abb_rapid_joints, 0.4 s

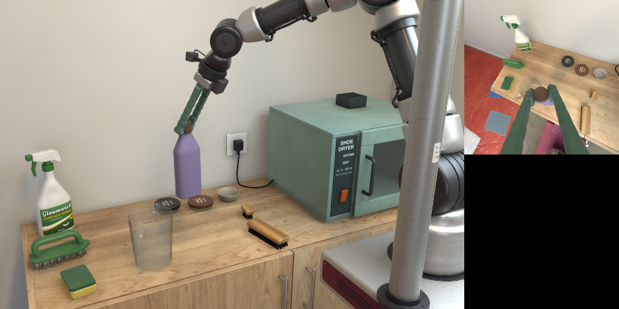R joints -1 23 44 99 -30 37 -156, 547 343 381, 40 28 -87, 56 -83 -1, 28. Torso joints 298. Camera -530 727 719, 85 -41 -34, -43 -90 0
MoveAbsJ [-1.3,23.0,43.6,98.7,-30.3,36.8,-155.9], vmax, fine, tool0;
g_MoveTo 27.7;
Set_torso [298.3];

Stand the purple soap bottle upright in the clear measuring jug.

MoveAbsJ [-12.7,31.3,41.4,87.3,-35.9,41.2,-153.1], vmax, fine, tool0;
g_MoveTo 0.0;
